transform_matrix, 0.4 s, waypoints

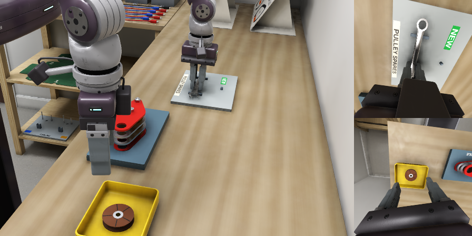R 468 -264 146, -1 0 -100, -38 92 0, 68. L 482 273 27, -1 0 -100, 100 10 -1, 13. Base. Camera 725 -704 517, -25 82 -52, 95 32 4
right matrix: -0.923 -0.384 -0.007 0.468 -0.384 0.923 0.001 -0.264 0.006 0.003 -1.000 0.146; gripper: 0.068
left matrix: -0.097 0.995 -0.009 0.482 0.995 0.097 -0.001 0.273 0.000 -0.009 -1.000 0.027; gripper: 0.013
base: 0.000 0.000 0.000

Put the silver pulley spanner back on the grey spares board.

right matrix: -0.923 -0.384 -0.006 0.468 -0.384 0.923 0.001 -0.264 0.005 0.004 -1.000 0.146
left matrix: -0.097 0.995 -0.010 0.481 0.995 0.097 -0.001 0.273 0.000 -0.010 -1.000 0.027; gripper: 0.050
